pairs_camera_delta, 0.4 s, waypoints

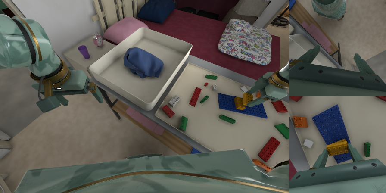R 507 8 501, 0 52 86, -41 78 -47, 63. L -213 14 359, 0 51 86, -100 7 -4, 110. Base. Camera 512, 0 -51 -86

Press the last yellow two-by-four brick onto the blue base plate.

R: position x=+21 y=+12 z=+8 rotation rx=+0.0 ry=-5.0 rz=-8.4 grip=-9 | L: position x=+0 y=+0 z=+0 | base forward=+0 left=+0 turn_left=+0.0
